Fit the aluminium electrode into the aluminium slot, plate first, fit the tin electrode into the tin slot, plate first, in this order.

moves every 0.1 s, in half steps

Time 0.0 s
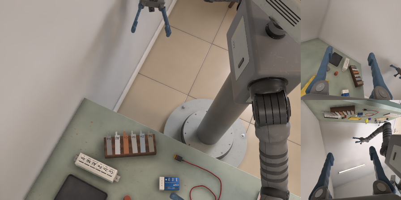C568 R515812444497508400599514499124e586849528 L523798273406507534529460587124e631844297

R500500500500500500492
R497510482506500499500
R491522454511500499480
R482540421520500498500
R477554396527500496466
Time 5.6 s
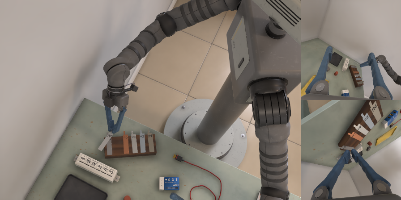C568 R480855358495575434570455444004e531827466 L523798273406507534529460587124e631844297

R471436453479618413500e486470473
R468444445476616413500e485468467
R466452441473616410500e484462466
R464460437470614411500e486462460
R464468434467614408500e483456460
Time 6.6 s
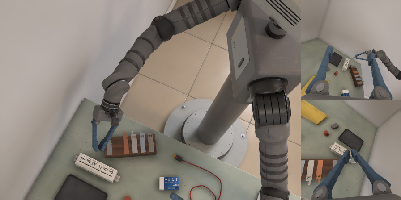C568 R467840334474566429409458494004e526812450 L523798273406507534529460587124e631844297

R474506450460588423500
R477510458469566443500
R484514466479544462500
R489518478490524481500
R493520489
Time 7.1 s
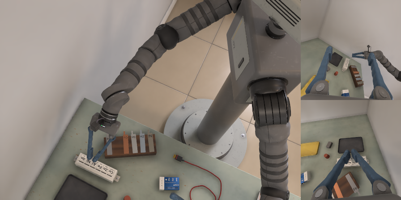C568 R462842326468563429408498540004e530812441 L523798273406507534529460587124e631844297

R498518496
R498514499
hold
R500506500
hold
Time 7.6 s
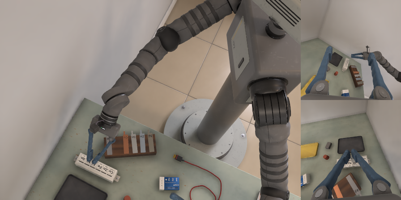C568 R462845325467563429409499541004e531813440 L523798273406507534529460587124e631844297

hold
hold
hold
R495500491
R491502482
R491502480e501476477
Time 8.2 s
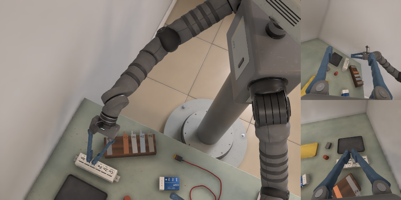C568 R462845324467563429409499541004e531812438 L523798273406507534529460587124e631844297

R491504482499502502500e498478483
R493506489
R497508495
R498508499
R500508500
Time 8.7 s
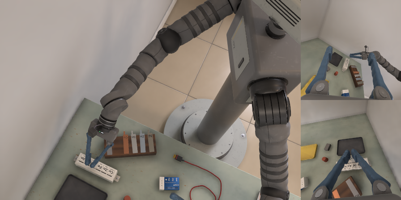C568 R460846322466562429409499542004e531810436 L523798273406507534529460587124e631844297

R500510500
R500512500
R500510500
hold
hold
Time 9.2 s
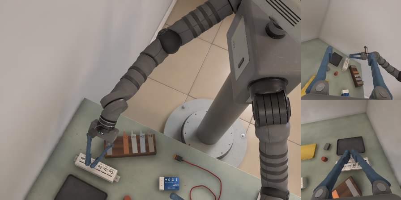C568 R460848322466562429409499542004e532811436 L523798273406507534529460587124e631844297

hold
hold
R500510500
R500522500
R500532500
R500534500
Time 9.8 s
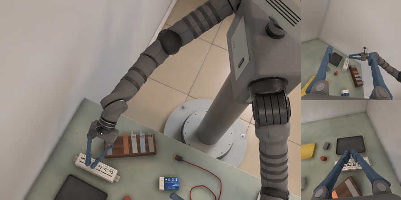C568 R460851322466562429409499542004e533811435 L523798273406507534529460587124e631844297

R500528500e501502498
R500520500e497496500
hold
hold
hold
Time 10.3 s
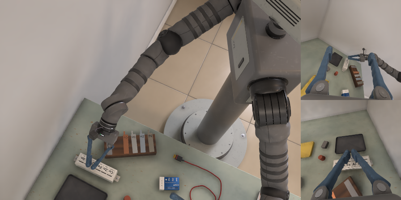C568 R460855322466562429409499542004e533811435 L523798273406507534529460587124e631844297

hold
R499504502501500498511
hold
hold
R500500500
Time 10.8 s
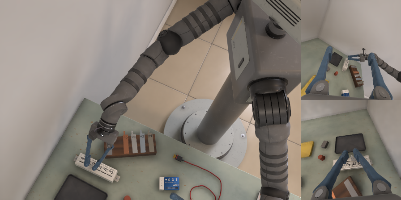C568 R460855322467563429409499542017e533811435 L523798273406507534529460587124e631844297

hold
hold
R505494509
R510486519500498503500
R520480535504490508500
R529476547510478519500
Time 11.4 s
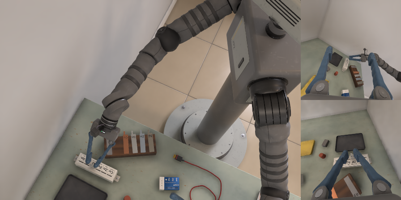C568 R462853325467562429408496540017e531813439 L523798273406507534529460587124e631844297

R537478559520458535500
R546482567529438550500
R552486572536418563500
R555492574541402573500
R557496575542392581500
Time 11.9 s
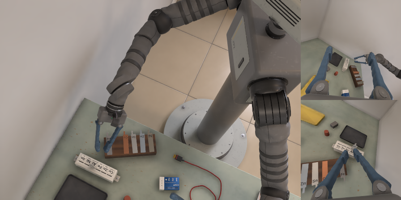C568 R471850339475566429410457491017e524812458 L523798273406507534529460587124e631844297

R557502575541386586500
R560506575538382586500
R558508574535380586500
R560512572531376585500
R558516571527374584500
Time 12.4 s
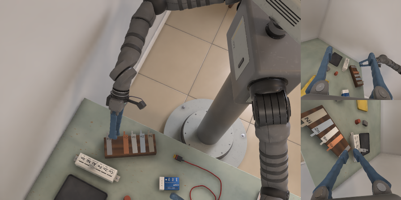C568 R482851353489573432481432429017e519802474 L523798273406507534529460587124e631844297

R558522568522374583500
R556526564518372582500
R554530557514372581500
R550534549510370579500
R542538540507374573500
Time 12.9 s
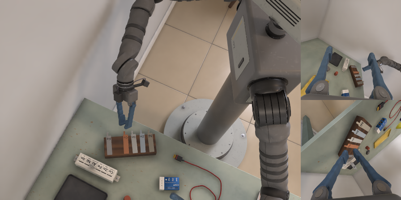C568 R493857365503578438574456449017e518796484 L523798273406507534529460587124e631844297

R537540531505380569500
R527540517501394558500
R519536508500412547500
R513530500499438533500
R507522498499460520500
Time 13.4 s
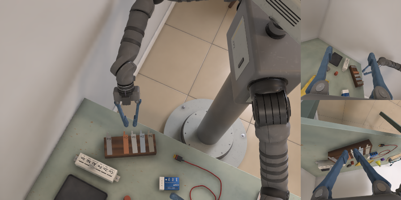C568 R498864368513582444599488505017e517796482 L523798273406507534529460587124e631844297

R504514498
R501508498501490506500
hold
hold
R500500500500500500500
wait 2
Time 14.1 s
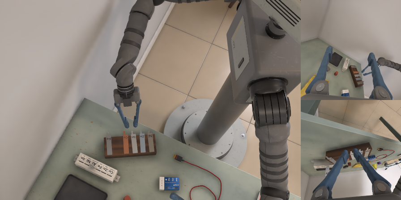C568 R498865367514582444599491512017e517796481 L523798273406507534529460587124e631844297

R502514491
R504528483
R506536477
R505534475
R503524484
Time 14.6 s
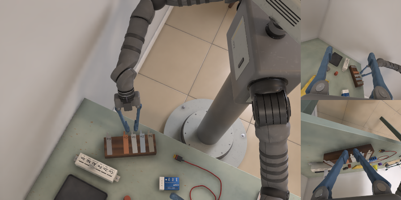C568 R499870364514582444599491512017e518799477 L523798273406507534529460587124e631844297

R502516488
hold
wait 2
R500500500500500500483
hold
hold
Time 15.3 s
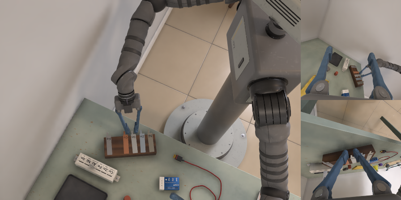C568 R499872363514582444599491511017e518800476 L523798273406507534529460587124e631844297

hold
hold
hold
hold
hold
R500484500500506497500
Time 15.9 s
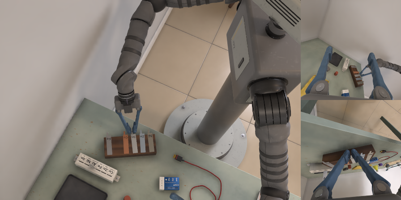C568 R499872363514582444599491511004e518800476 L523798273406507534529460587124e631844297

R497466500499516492500
R490446497501538480500
R483434496500560469500
R472426490498584455500
R460424488496604442500
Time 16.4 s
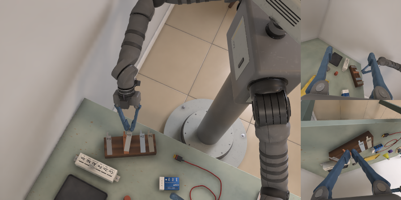C568 R496861362508580441594474478004e517796479 L523798273406507534529460587124e631844297

R449426484493618432500
R438428480489626426500
R433434478484628422500
R427442476481628419500
R422452472476626416500
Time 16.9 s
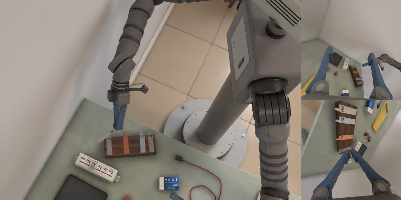C568 R484847358494574433524436427004e517795480 L523798273406507534529460587124e631844297

R419458467472624415500
R418466461467624414500
R417470460463622413500
R420476455459620412500
R423482455456618412500
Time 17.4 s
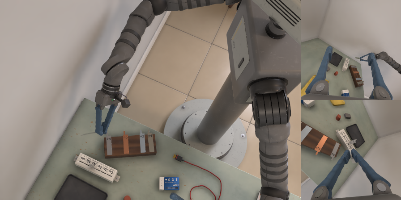C568 R468841351478567429432437462004e519801473 L523798273406507534529460587124e631844297

R430490453450614412500
R436494452448612413500
R444502451447602420500
R453506453450592428500
R465512458461568447500
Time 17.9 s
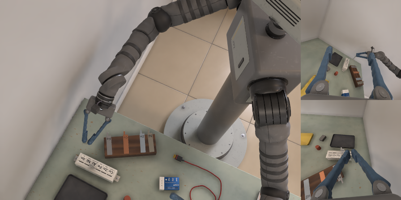C568 R456840341463559428408487537004e523811460 L523798273406507534529460587124e631844297

R475516464472546464500
R485520477
R493520486494512492500
R498518496
R500514497
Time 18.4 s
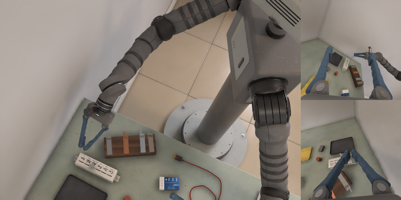C568 R453844337459557429414501551004e527815453 L523798273406507534529460587124e631844297

hold
R500504500
hold
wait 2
R493500486500502500500
R486500470500504500500
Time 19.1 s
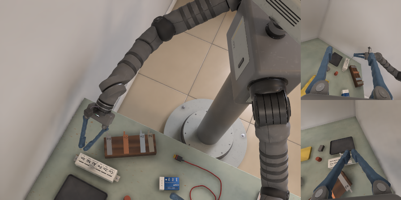C568 R453845337459557429414501551004e527815452 L523798273406507534529460587124e631844297

R477498455
R475500451
R479502459
R486506470
R493506484
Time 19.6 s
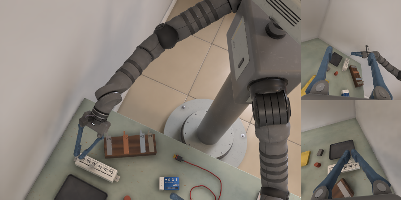C568 R449845329458557430415501552004e529810440 L523798273406507534529460587124e631844297

R496508492
R500508497
R498510499
R500512500
R500512500
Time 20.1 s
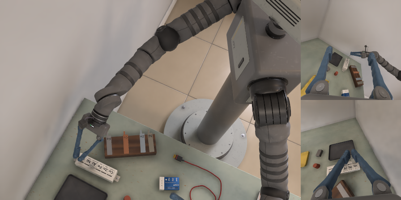C568 R449847328457557430415501552004e530809438 L523798273406507534529460587124e631844297

hold
hold
hold
hold
R500512500
R500522500
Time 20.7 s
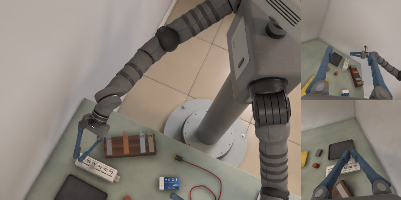C568 R449848328457557430415501552004e530810438 L523798273406507534529460587124e631844297

R500532500
R500534500
R500528500
R500522500
hold
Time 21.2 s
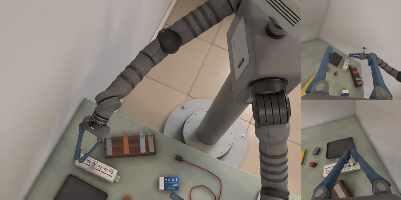C568 R449854328457557430415501552004e532812436 L523798273406507534529460587124e631844297

hold
hold
R500502500500500500511
hold
hold
hold
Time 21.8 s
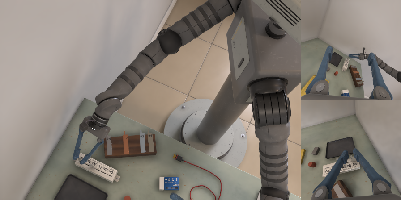C568 R449855328457557430415501552017e532812436 L523798273406507534529460587124e631844297

R502498501
R507490511501500498500
R512482523504500498500
R522468539508500496500
R534458554511500493540
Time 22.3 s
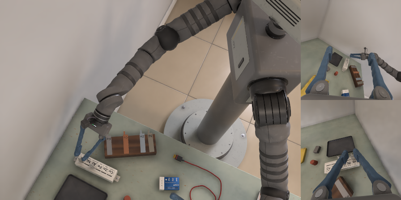C568 R451851332458559431415501553017e530813441 L523798273406507534529460587124e631844297

R544446570512500492540e461492598
R549440579513500490540
R550440580515498491540
R547444575513498490540e475480575
R538456557512498492540e485486553
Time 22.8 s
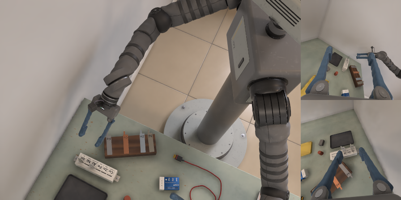C568 R460840346461567437415500553061e524811459 L523798273406507534529460587124e631844297

R525468542508500494540
R515482523505500497540
R507492511503500497528
hold
hold
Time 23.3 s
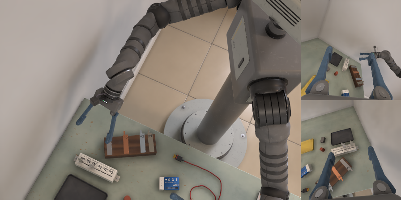C568 R462837350463570439415501553124e522810464 L523798273406507534529460587124e631844297

hold
hold
hold
hold
hold
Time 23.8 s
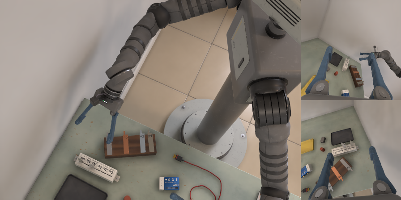C568 R462837350463570439415501553124e522810464 L523798273406507534529460587124e631844297

hold
hold
hold
hold
hold
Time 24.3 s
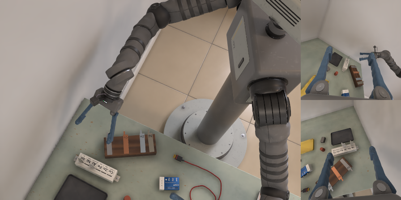C568 R462837350463570439415501553124e522810464 L523798273406507534529460587124e631844297

done
